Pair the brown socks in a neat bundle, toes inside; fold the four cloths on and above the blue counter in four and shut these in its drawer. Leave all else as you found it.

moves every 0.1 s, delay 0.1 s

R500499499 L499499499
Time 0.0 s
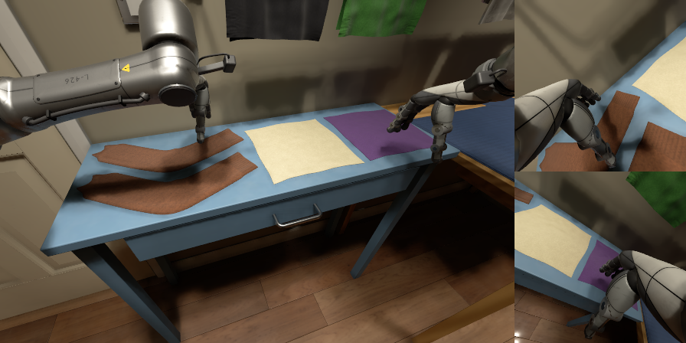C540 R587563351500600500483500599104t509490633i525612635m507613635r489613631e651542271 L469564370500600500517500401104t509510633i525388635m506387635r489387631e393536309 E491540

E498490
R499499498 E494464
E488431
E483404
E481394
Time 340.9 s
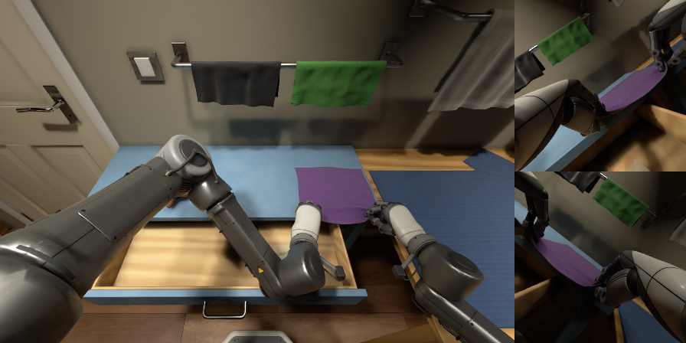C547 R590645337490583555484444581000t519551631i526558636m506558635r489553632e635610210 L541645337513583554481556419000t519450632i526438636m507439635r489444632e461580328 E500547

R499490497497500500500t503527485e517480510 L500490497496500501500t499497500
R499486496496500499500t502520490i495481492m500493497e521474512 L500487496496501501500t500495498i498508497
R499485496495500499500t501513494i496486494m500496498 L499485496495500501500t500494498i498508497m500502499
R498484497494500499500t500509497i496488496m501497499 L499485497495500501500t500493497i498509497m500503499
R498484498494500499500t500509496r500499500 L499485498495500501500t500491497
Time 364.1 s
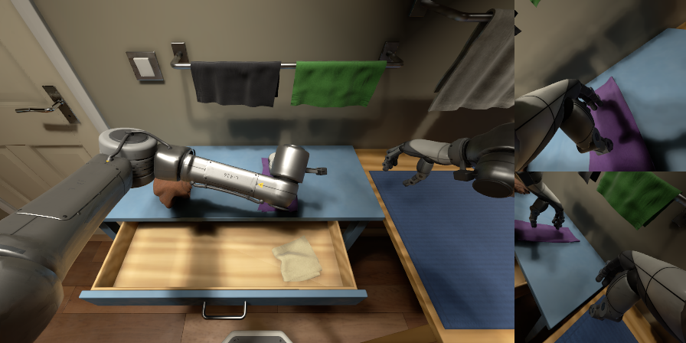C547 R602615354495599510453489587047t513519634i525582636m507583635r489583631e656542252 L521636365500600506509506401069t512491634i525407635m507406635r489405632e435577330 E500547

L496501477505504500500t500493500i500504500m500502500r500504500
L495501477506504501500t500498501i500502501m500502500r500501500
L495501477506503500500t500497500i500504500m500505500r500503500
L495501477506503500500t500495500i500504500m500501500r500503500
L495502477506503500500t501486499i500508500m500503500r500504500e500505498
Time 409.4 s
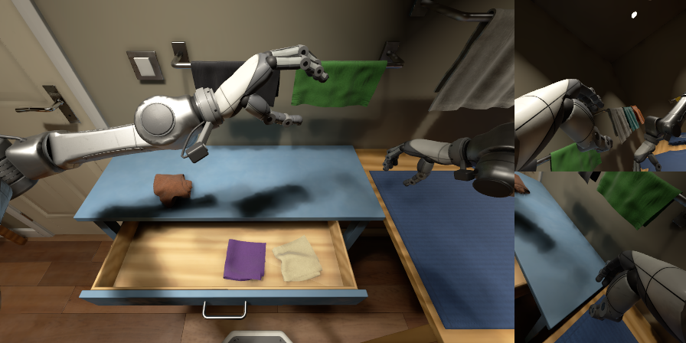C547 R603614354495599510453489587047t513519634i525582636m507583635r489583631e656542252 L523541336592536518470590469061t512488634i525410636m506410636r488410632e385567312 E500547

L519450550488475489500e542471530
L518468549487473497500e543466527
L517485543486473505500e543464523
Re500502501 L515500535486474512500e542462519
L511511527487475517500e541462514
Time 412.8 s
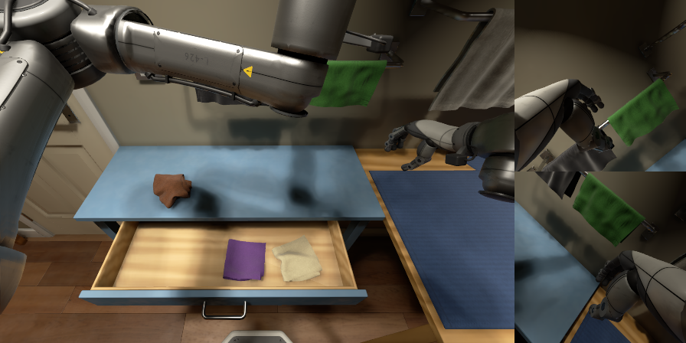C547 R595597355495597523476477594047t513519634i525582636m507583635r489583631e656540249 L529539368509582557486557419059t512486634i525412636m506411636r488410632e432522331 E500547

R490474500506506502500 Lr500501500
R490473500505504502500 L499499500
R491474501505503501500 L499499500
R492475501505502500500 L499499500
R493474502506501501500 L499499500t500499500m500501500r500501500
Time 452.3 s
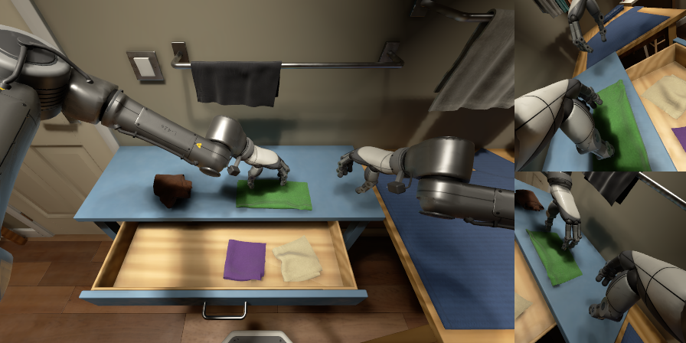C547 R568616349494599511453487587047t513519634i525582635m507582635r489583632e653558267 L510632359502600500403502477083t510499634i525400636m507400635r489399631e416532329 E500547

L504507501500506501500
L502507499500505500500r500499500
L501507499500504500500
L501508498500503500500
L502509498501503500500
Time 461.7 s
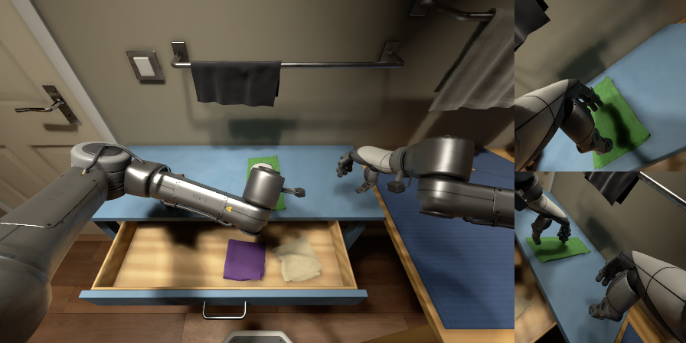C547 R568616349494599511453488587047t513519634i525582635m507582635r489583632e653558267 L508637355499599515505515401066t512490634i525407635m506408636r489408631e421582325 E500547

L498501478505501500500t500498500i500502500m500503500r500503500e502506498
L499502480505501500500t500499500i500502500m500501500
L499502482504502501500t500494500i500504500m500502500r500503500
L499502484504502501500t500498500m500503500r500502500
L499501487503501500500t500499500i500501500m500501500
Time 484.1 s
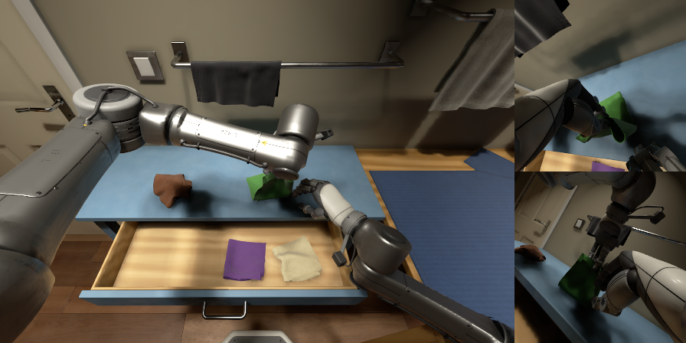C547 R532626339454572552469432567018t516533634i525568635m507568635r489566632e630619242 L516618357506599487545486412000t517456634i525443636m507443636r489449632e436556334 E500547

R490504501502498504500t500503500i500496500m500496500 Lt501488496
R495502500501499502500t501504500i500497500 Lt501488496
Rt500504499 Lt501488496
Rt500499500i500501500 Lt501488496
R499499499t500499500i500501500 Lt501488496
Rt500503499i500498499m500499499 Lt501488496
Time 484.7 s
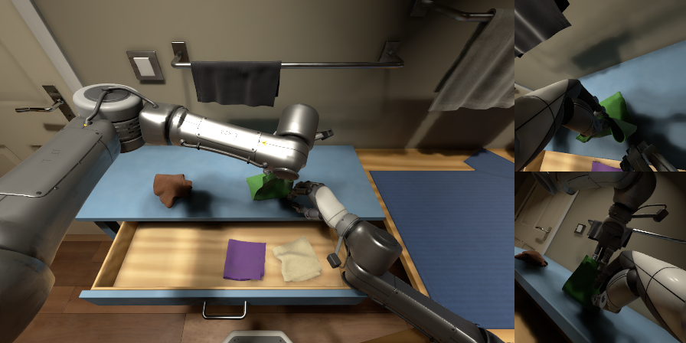C547 R529628340449569552471429564010t516537634i525564635m506563635r489564632e625625239 L516618357506599487545486412000t517456634i525443636m507443636r489449632e436556334 E500547

Rt501509498i499495499m500498499 Lt501488496
R499498500t501511497i499494498m500497499 Lt501488496
Rt500507498 Lt501488496
Rt499494502i501504501m500502501 Lt501488496
Ri501504502 Lt501488496
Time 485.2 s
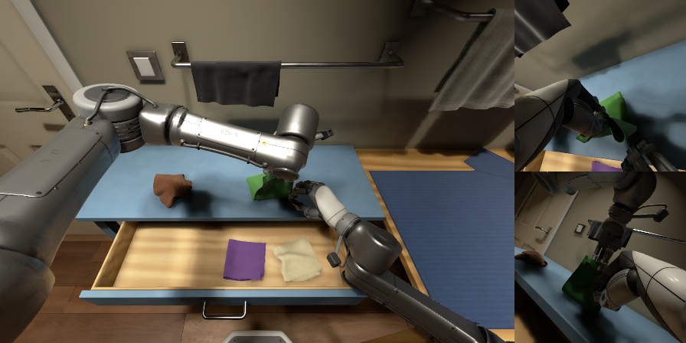C547 R529627340449569552471429564000t518546632i524559634m506560634r489564632e625625240 L516618357506599487545486412000t517456634i525443636m507443636r489449632e436556334 E500547

Rt499493502 Lt501488496
Lt501488496
R498499501 Lt501488496
R496500503 L499499500500501500500t501488496
R495500506499500500500 Lt501488496
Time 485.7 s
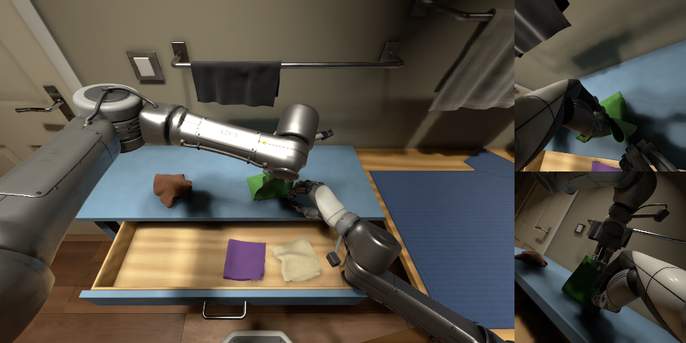C547 R528627341449569552471429564008t517538634i525563635m506563635r489564632e625625240 L516618357506599487545486412000t517456634i525443636m507443636r489449632e436556334 E500547

R494500508 L498500501499500499500t501488496
R493499510499500499500 L497500501499500499500t501488496
R493499510499500499500 L497499501499501499500t501488496
R493499510499500499500 L498499501499501499500t501488496
R494499509499500499500e500496519 L498500501498501499500t501488496
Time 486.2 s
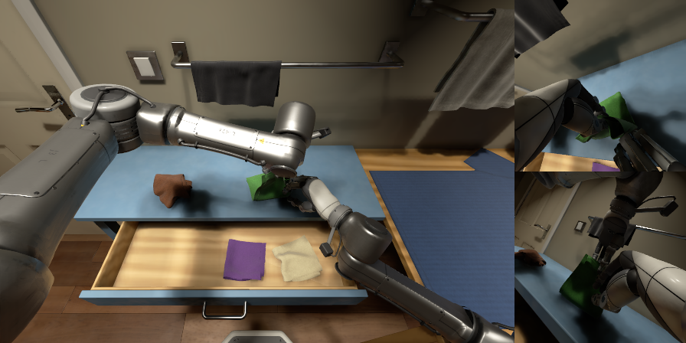C547 R525628346450570551470431566009t516538634i525563635m506563635r489564632e624625247 L516618358507599486543484411000t517456634i525443636m507443636r489449632e435556334 E500547

R495499509499500499500e501495519 L497500502t501488496
R496499509498500499500 L497500504499501499500t501488496
R496498509 L496501505498501499500t501488496
R496498509498500499500 L496503506498501499500t501488496
R496499509498500499500 L495504507498501499500t501488496
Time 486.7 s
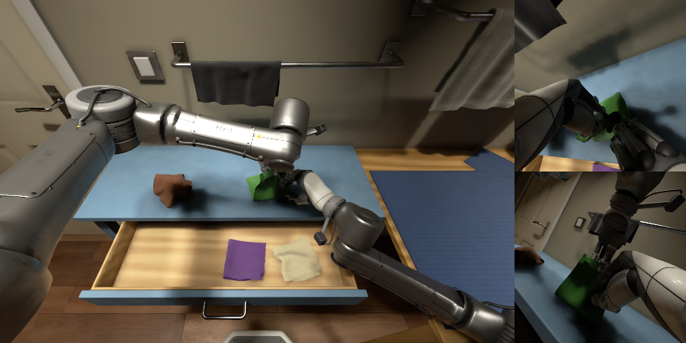C547 R523628351451572549469433568009t516538634i525563635m506563635r489564632e624622256 L515619361508598482542480411000t517456634i525443636m507443636r489449632e433556333 E500547

R496498509498500499500 L495505509498501499500t501488496
R496498509498500499500 L495505509497502498500t501488496
R496498508498500499500 L495505509t501488496
R497498507498500499500 L495505508498501499500t501488496
R497498506 L496505507498501499500t501488496
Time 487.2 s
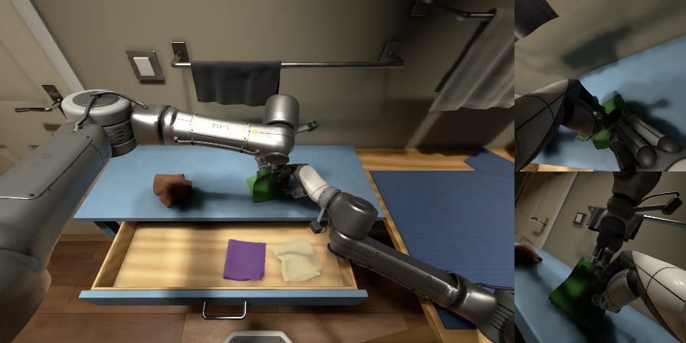C547 R522628356452575546468436570009t516538634i525563635m506563635r489564632e624620263 L513622365510597478539476411000t517456634i525443636m507443636r489449632e431558333 E500547

R498498505499500499500 L497504506498501499500t501488496
R498498503499500499500 L497503505499501499500t501488496
R498498502 L498502503t501488496
Lt501488496
L499499499t501488496
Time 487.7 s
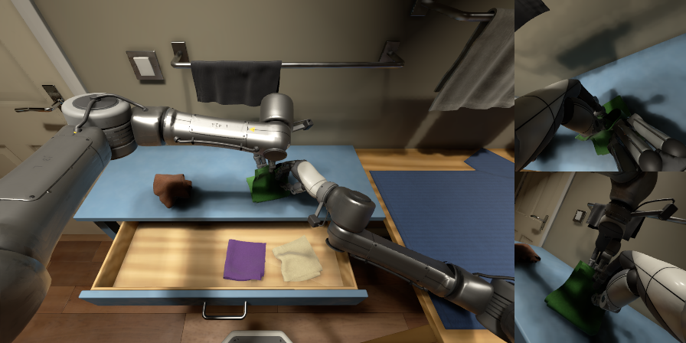C547 R521627358453576545467438571009t516538634i525563635m506563635r489564632e624618268 L512624368510596475537473411000t517456634i525443636m507443636r489449632e430559332 E500547

Lt501488496
Lt501488496
Lt501488496
Lt501488496
R499500502499500500500 L498501501499501500500t501488496
R499501504 L497503503498501499500t501488496
R499501506499500499500 L496505504498501499500t501488496
R499501507499500499500 L495506505498501499500t501488496
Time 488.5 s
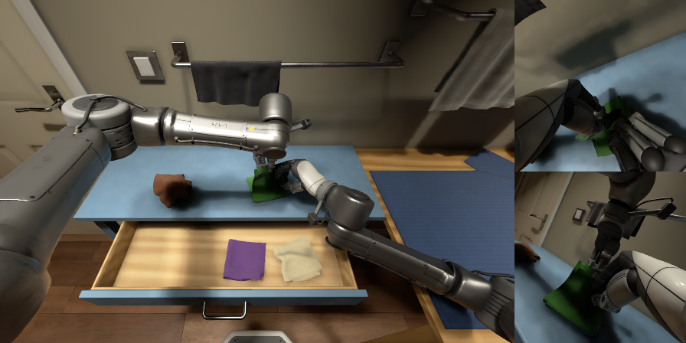C547 R521628360453577544467439572009t516538634i525563635m506563635r489564632e624617269 L511625369511596473536471411000t517456634i525443636m507443636r489449632e429560332 E500547

R499501508498500499500 L494507506498502499500t501488496
R499502508498500499500 L494508506498502499500t501488496e497501499
R498502509498500499500 L494508506498501499500t501488496
R498503508498500499500 L495508506498501499500t501488496
R499503507498500499500 L496508505498502499500t501488496
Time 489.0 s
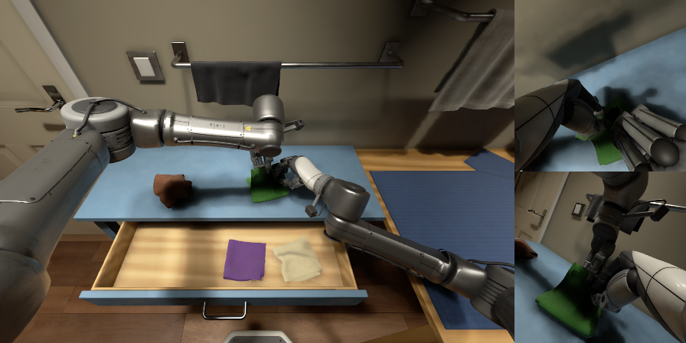C547 R521630364454579541466442574009t516538634i525563635m506563635r489564632e623615274 L509630373511594469533467412000t517456634i525443636m507443636r489449632e428561332 E500547

R499503507498500499500 L496507504498502499500t501488496
R499504506498500499500 L496507503498501499500t501488496
R498505505498500498500 L497507502498501499500t501488496
R498505505497500498500 L497508502498501499500t501488496
R498506504497500498500 L497508502498501499500t501488496
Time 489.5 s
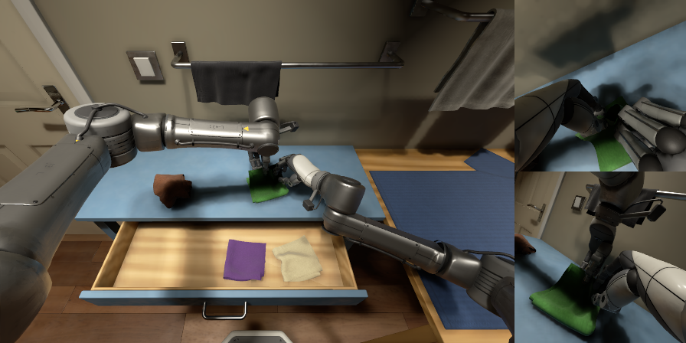C547 R520633368456582538465446576009t516538634i525563635m506563635r489564632e623613278 L507634375512593464530462412000t517456634i525443636m507443636r489449632e428564332 E500547

R499506504497500499500e499493511 L498508501498501499500t501488496
R498507504497500499500 L498507501498501499500t501488496
R499507504497500499500 L498506501t501488496
R498505503498500498500 L498506501499501499500t501488496
R498504501498500498500 L498505500t501488496
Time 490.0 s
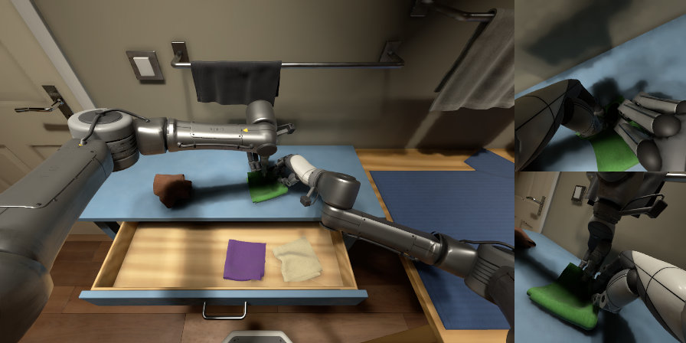C547 R520637371458584533464451579009t516538634i525563635m506563635r489564632e622610282 L506638376513591461528459413000t517456634i525443636m507443636r489449632e428566331 E500547

R498503500 L499503500499500500500t501488496
Lt501488496
Lt501488496
R500499500 Lt501488496
Lt501488496
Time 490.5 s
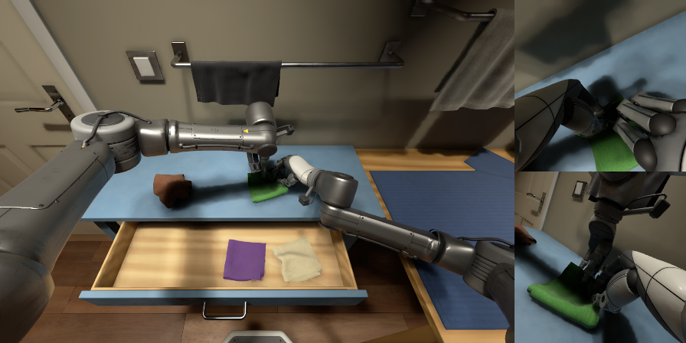C547 R520638371459585532463453580009t516538634i525563635m506563635r489564632e622609284 L506640376513591460528458414000t517456634i525443636m507443636r489449632e429567331 E500547

Lt501488496
Lt501488496
Lt501489496
Lt501493498i499505498m500501499r500497500
L499499498t500498499i500501498m500499499r500494500
L499499498501500500500t499504500i500496499m500495500r500493499
Lt500502500i499499499m500498500r500494500
L499499499501500500500t499505500i499496500m500496500r500493500
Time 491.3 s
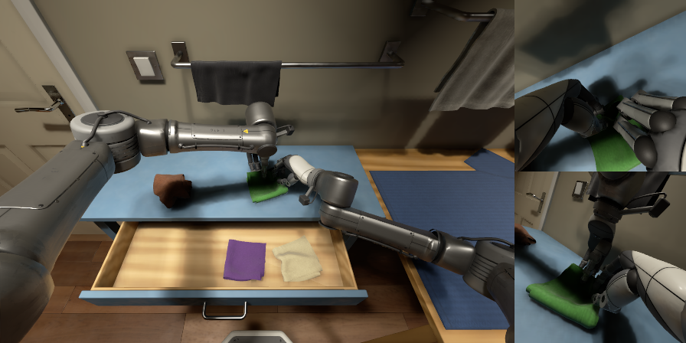C547 R520638371459585532463453580009t516538634i525563635m506563635r489564632e622609284 L506640376513591460528458414000t517457634i525441635m507441635r489443631e429567331 E500547

L499499499502500500500t500503500i500498500r500496500
L500498498502500501500t499505500i500495500m500495500r500495500
L500498498502500501500t500502500i500498500m500498500r500498500
Lt499504500i500496500m500496500r500495500
L499499500502500500500t500502500m500498500r500498500
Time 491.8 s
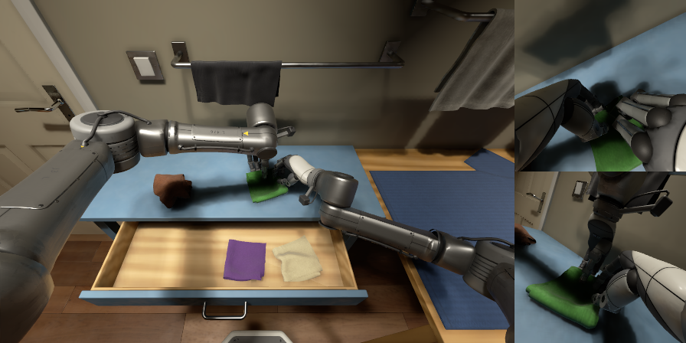C547 R520638371459585532463453580009t516538634i525563635m506563635r489564632e622609284 L506639376512592463528461412011t516463634i525436635m507436635r489436631e429567331 E500547

L498498502502500500500t499504500i500496500m500496500r500496500
L498498502502500501500t500502500i500498500m500498500r500498500
L498498502503500501500t499504500i500496500m500496500r500496500
L499498502503500501500t500502500i500498500m500498500r500498500
L498497503503500501500t499504500i500496500m500496500r500496500
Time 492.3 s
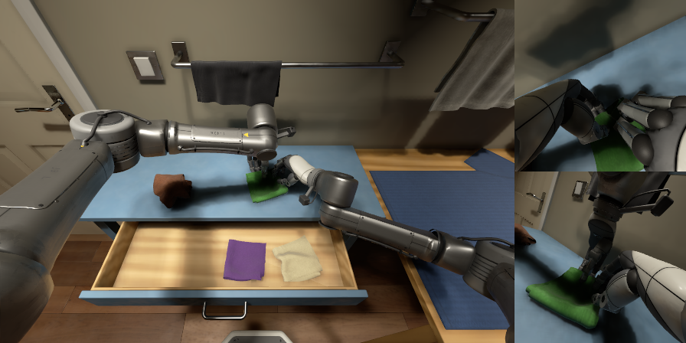C547 R520638371459585532463453580009t516538634i525563635m506563635r489564632e622609284 L506639377510594466529465411020t516467634i525431635m507431635r489431631e428567331 E500547

L498497502503500501500t500502500i500498500m500498500r500498500
L498497501504500501500t499504500i500496500m500496500r500496500
L498496500504501501500t500502500i500498500m500498500r500498500
L498495499504501501500t499504500i500496500m500496500r500496500
L497493498504501501500t500502500i500498500m500498500r500498500
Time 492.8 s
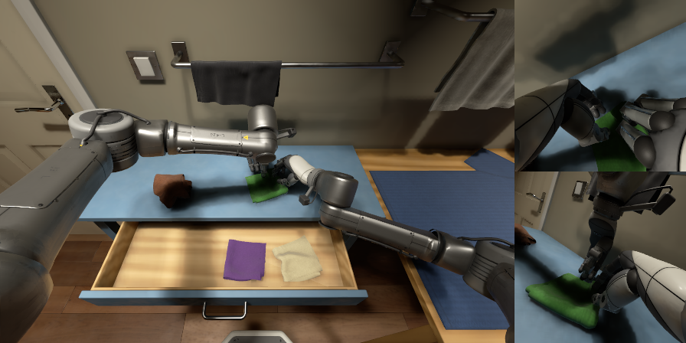C547 R520638371459585532463453580009t516538634i525563635m506563635r489564632e622609284 L505638379508596472529471409030t515472634i525426635m507426635r489426631e428566331 E500547

L496491497505501501500t499504500i500496500m500496500r500496500
L495490497505501501500t500502500i500498500m500498500r500498500
L494489497505502501500t499504500i500497500m500497500r500497500e493492500
L494488497506502502500t500502500
L494488497506502502500t499504500i500497500m500497500r500497500
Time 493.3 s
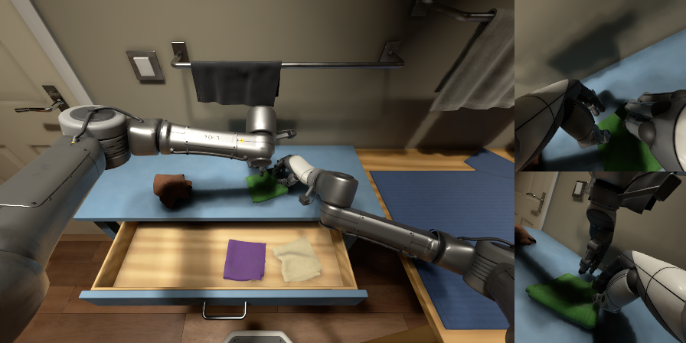C547 R520638371459585532463453580009t516538634i525563635m506563635r489564632e622609284 L503634379506598480527479406038t514476634i525422635m507422635r489421631e425564331 E500547

L494489496505502501500t500502500
L493490495504503501500t499503500i500497500m500497500r500497500
L491491494504502501500
L490491491505502501500t500503500i500497500m500497500r500497500
L489492489505502501500m500499500r500499500
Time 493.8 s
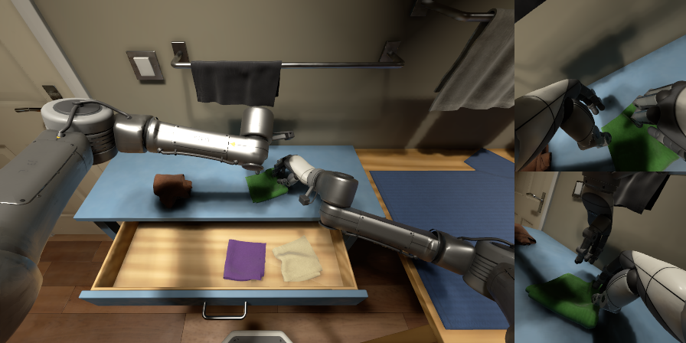C547 R520638371459585532463453580009t516538634i525563635m506563635r489564632e622609284 L500629377503599490524489403046t513480634i525418635m507418635r489417631e420560330 E500547

L488491488505503501500t500503500i500497500m500497500r500497500
L488491486504503501500i500499500m500498500r500498500
L488492485504502501500t500503500i500497500m500497500r500497500
L488493485504502501500i500498500e487495496
L488493485504502501500t500503500i500497500m500497500r500497500e487494496
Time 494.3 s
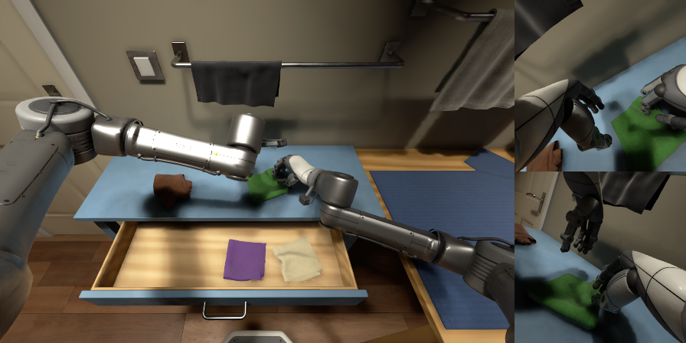C547 R520638371459585532463453580009t516538634i525563635m506563635r489564632e622609284 L494624371501600499520498402053t513484634i525415635m507414635r489414631e412559328 E500547

L489493485504502501500m500498500r500498500
L490494486503502501500t500503500i500497500m500498500r500497500
L490495488502502501500i500498500
L492496490502501501500t500503500i500498500m500497500r500497500
L494497492502501500500
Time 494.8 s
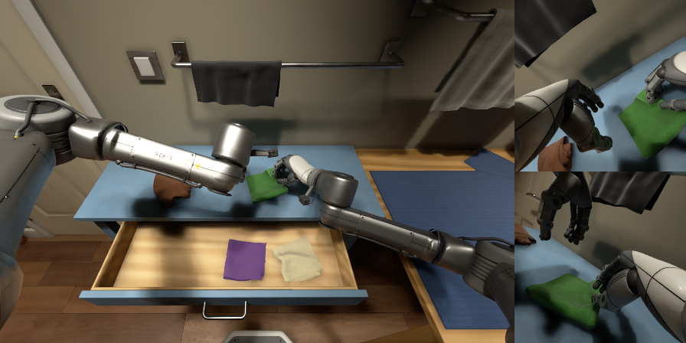C547 R520638371459585532463453580009t516538634i525563635m506563635r489564632e622609284 L489621365499600505516505401061t512488634i525411635m507411635r489410631e406557326 E500547

L497498495t500501500i500499500r500499500
hold
L500499499
hold
hold
R499496498
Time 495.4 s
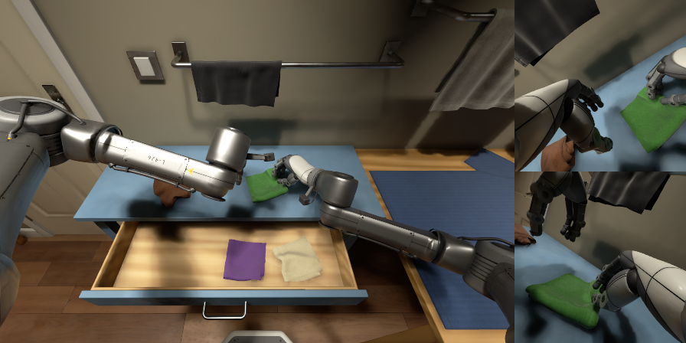C547 R520638371459585532463453580009t516538634i525563635m506563635r489564632e622609284 L487621363499600507515507401064t512489634i525409635m507409635r489408631e404557325 E500547

R499493499 L500499499m500501500r500501500
R500491499 L501499500
R500489499 L502499500500499500500i500501500m499500500
R500488499 L502500500t500499500m499500500
R499487499 L502500500m500501500
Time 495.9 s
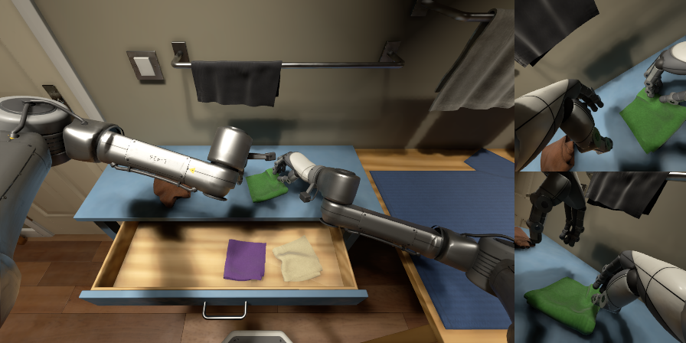C547 R520634371459585532463453580009t516538634i525563635m506563635r489564632e623607285 L488621363499600507516507401064t512489634i525410635m506409635r489409631e404557325 E500547

R499487499 L502500500500499500500
R500487499t500498500i500502500m500502500r500502500 L503499500t500499500r500501500
R503489497499501499500 L504499501500499500500
R506489494499501497500m500502500 L505500501500499500500t500499500i500501500m500501500
R511489491498501494500t500498500i500503500m500503500r500502500 L507501501500499500500
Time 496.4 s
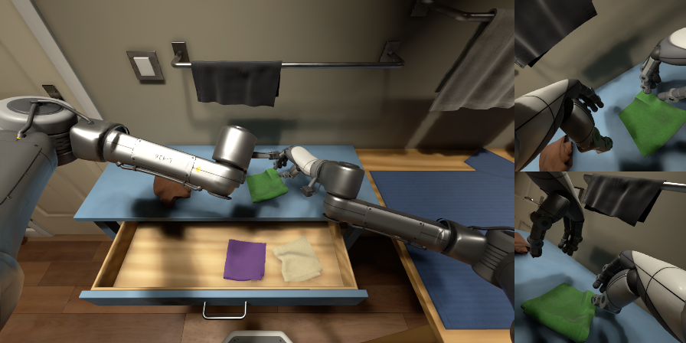C547 R521628371460586531463454581012t516536634i525564635m507564635r489565632e625603287 L490621364499600507517507402062t512488634i525410635m507410635r489410631e407558326 E500547

R517489488498501492500i500502500m500502500e516472505 L508501501500499500500t500499500r500501500
R521490485497502490500t499496500i500504500m500503500r500504500 L509501501500498500500
R524490484497502489500t500498500i500502500r500502500 L511501501t500499500i500501500m500501500r500501500
R525491484497502489500t499496500i500504500m500504500r500504500 L511501501499499500500t500496500i500503500e515500505
R525490484497502489500t500499500i500501500m500502500r500501500 L511501502499498500500t500499500i500501500m500501500r500501500
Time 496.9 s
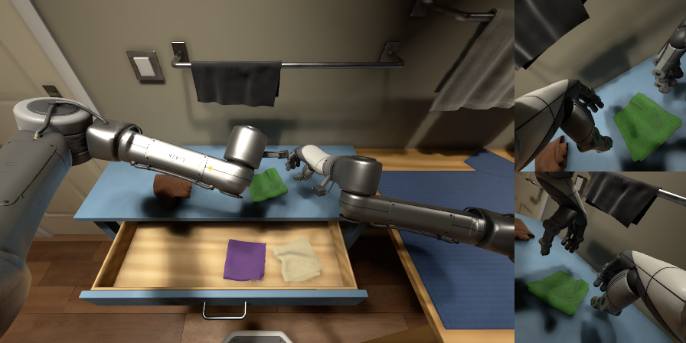C547 R532623364475593529459463584019t516533634i525568635m507568635r489569632e633590288 L495622365499600506520506402060t512487634i525412635m507411635r489411631e412559328 E500547

R524491485496501491500t499496500i500504500m500504500r500504500 L511502502
R523492487496501493500t500498500i500501500m500501500r500502500 L511502502500499499500m500501500r500501500
R521493489497501495500t499496500i500504500m500503500r500504500 L510503501500498499500
R520494490498500496500t500499500i500501500m500501500r500501500 L510503501t500499500i500501500
R520494491497499497500t499497500i500503500m500504500r500503500 L512504501500498500500
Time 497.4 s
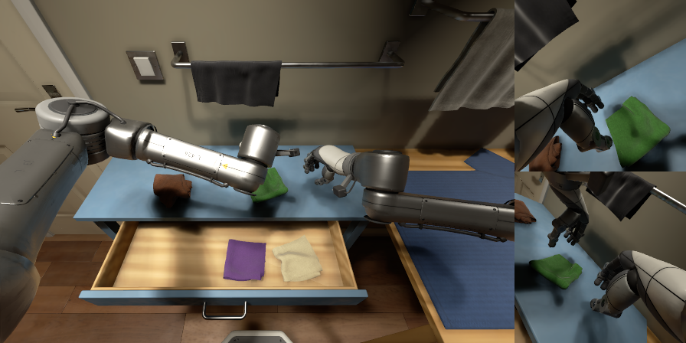C547 R545620357488596524457473586028t515529634i525573635m507573635r489574632e641577284 L501624366499600505523505403058t513486634i525412635m507412635r489412631e419560330 E500547

R521494491497499498500t500499500i500501500m500502500r500501500 L513505502499498500500t500499500r500501500
R521494491497500498500t499497500i500503500m500503500r500503500e512473488 L513506502499498500500
R521495491497500498500t500498500i500501500m500501500r500501500e511475487 L513506502
R521494492496499498500t499496500i500504500m500503500r500503500 L513506501500498499500m500501500
R520495492496499498500t500499500i500501500m500501500r500501500 L513506501500498499500
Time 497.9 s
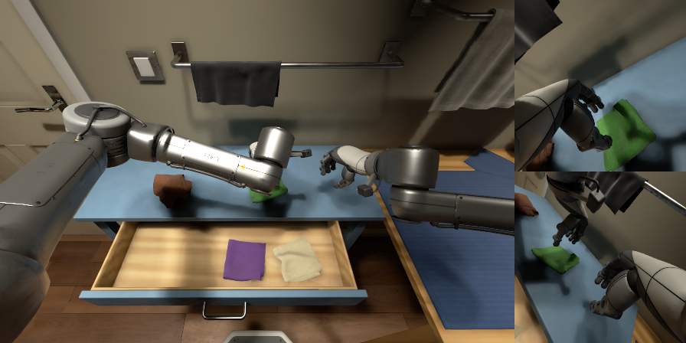C547 R557618353492598519455480587034t514526634i525576635m507576635r489576632e648565277 L508627368498600503526503403056t513485634i525413635m507413635r489413631e427563331 E500547

R519495493497499499500t499497500i500503500m500503500r500503500 L512506501499498500500t500499500e517502502
R518496493497499499500t500499500i500501500m500501500 L511506501499498500500i500501500m500501500r500501500
R516497494497499499500t499497500i500503500m500503500r500504500 L511505501
R513497495497499499500t500499500i500501500m500501500r500501500 L509504501500499499500
R510497496t499496500i500503500m500504500r500503500 L507504500500499499500
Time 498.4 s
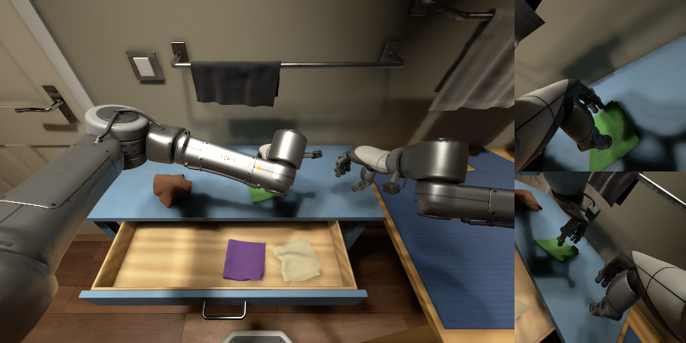C547 R567616350494599513453486587041t514522634i525579636m507580635r489581632e652554269 L515631369499600502529502404055t513485634i525414635m507414635r489413631e434565332 E500547

R508497497499500500500i500503500 L505503500
R504498497499500500500m500502500
hold
R499499499 L499499499
hold
L500500499
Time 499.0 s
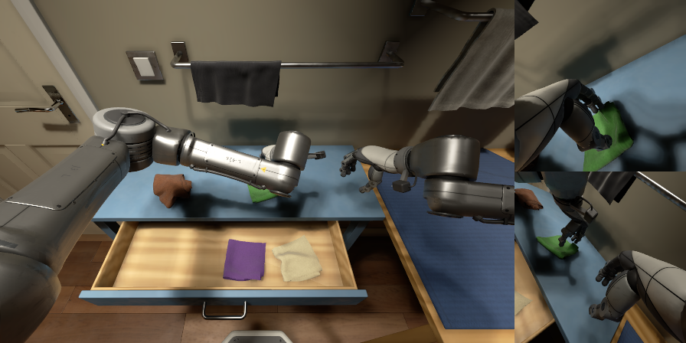C547 R570615349494599511453488587048t513519634i525583636m507583635r489583632e653549267 L517632369499600502530502405054t513485634i525414635m507414635r489413631e437567332 E500547

L500503499
L500506500
L500510500
L500512500
L500513500
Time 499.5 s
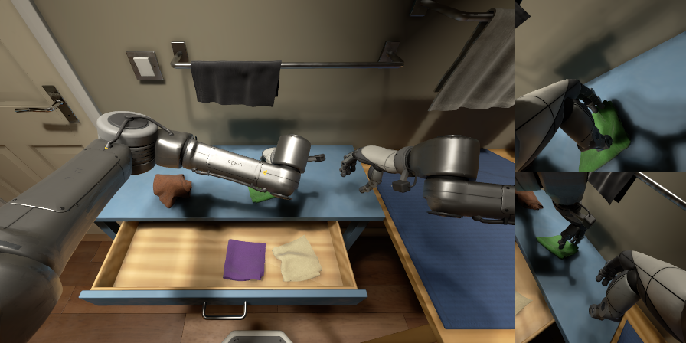C547 R570615349494599511453488587048t513519634i525583636m507583635r489583632e653549267 L517636370499600501530501405054t513485634i525414635m507414635r489413631e438568332 E500547

L500513501
L500513500
L500511500e505504499
L500507499
L500504499
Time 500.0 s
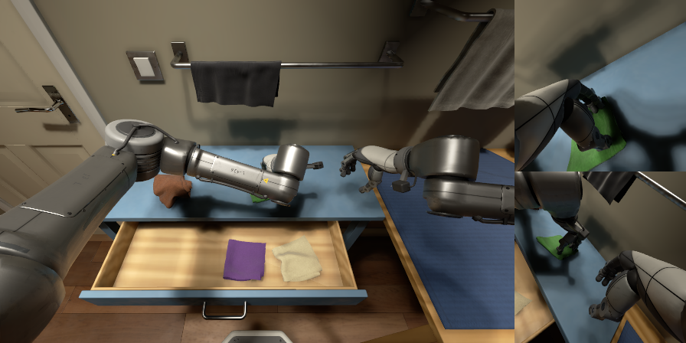C547 R570616349494599511453488587048t513519634i525583636m507583635r489583632e653550267 L518643370499600501530502405054t513485634i525414635m507414635r489413631e439573331 E500547

L499502499
L498501498500501500500
L498501497500503500500
L498501495500505500500
L498501494500507500500
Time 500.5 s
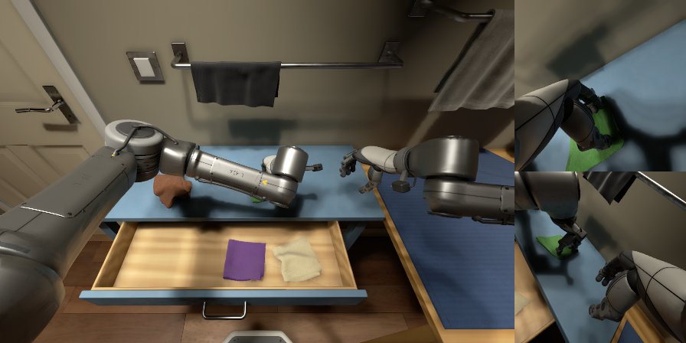C547 R570616349494599511453488587048t513519634i525583636m507583635r489583632e653550267 L518643370499600501527502404054t513484634i525414635m507414635r489413631e439573331 E500547

L498501493500507500500
L498501493500507500500m500501500
L498501494500507500500
L497501494500507500500
L497501493500507500500
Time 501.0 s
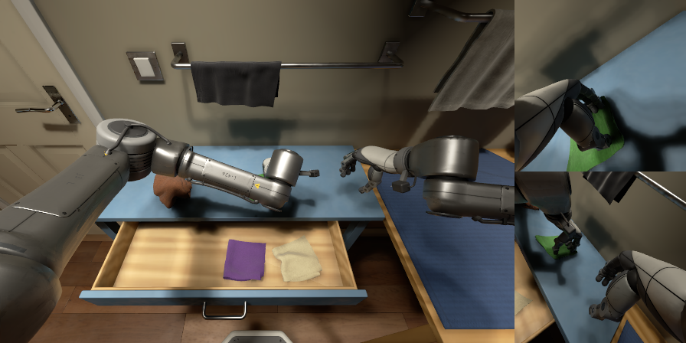C547 R570616349494599511453487587048t513519634i525583636m507583635r489583632e653550267 L518643368499600502515502401053t513483634i525414635m507414635r489413631e435572331 E500547

L497501493500507500500
L498501494500507500500
L498501494500507500500t500502500i500501501
L497501494500506500500e494497500
L497501494500505500500e495498500
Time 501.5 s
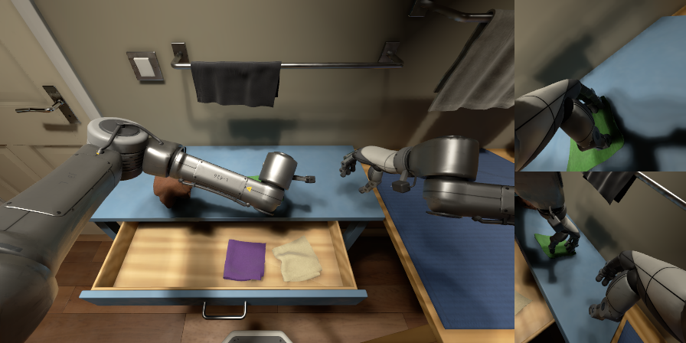C547 R570616349494599511453488587048t513519634i525583636m507583635r489583632e653550267 L517643365499600502502502400053t513483634i525414636m507414635r489413631e431571331 E500547

L498501495500504500500e496498500
Lt500502500
Li500501499
hold
hold
L498495498t499504500i500499500m500499500r500499500
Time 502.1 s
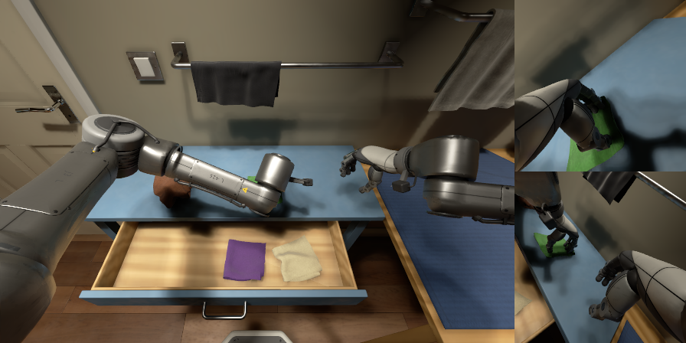C547 R570616349494599511453488587048t513519634i525583636m507583635r489583632e653550267 L517643364500600502498502400053t513484634i525415635m507414635r489413631e430570331 E500547

L498489497i500498500
L498484497501500499500t499504500i500497500m500497500r500498500
L497482497502500499500t500501500m500498500
L497484496502500500500t500501500i500497500m500497500r500497500
L497488496502500500500
